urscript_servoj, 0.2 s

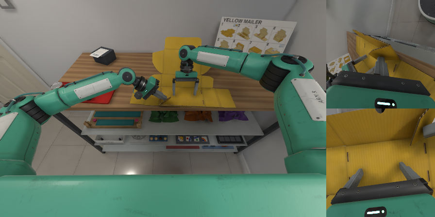R joints 89 24 -99 73 111 -98 49, 611 -126 878, -42 0 -91, -1 100 0, 110. L joints 68 38 -75 106 102 -51 53, 543 -9 913, -4 -78 -62, 3 62 -78, 0. Torso joints 572. Base. Head 0 52. Camera 130 -1 1355, 61 0 -79, -1 -100 0
servoj([1.5603, 0.4108, -1.7244, 1.2807, 1.9358, -1.7034, 0.8583]) # right
rq_move(0) # right
servoj([1.1931, 0.6615, -1.3160, 1.8508, 1.7790, -0.8911, 0.9330]) # left
rq_move(255) # left
set_torso([0.572])
set_base([0.000, 0.000, 0.0000])
set_head([-0.0060, 0.9075])

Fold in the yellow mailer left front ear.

servoj([1.5511, 0.4117, -1.7283, 1.2851, 1.9308, -1.6925, 0.8555]) # right
servoj([1.1908, 0.7252, -1.2738, 1.8231, 1.8648, -0.9465, 0.8357]) # left
set_base([0.000, 0.000, -0.0005])
set_head([-0.0075, 0.9074])
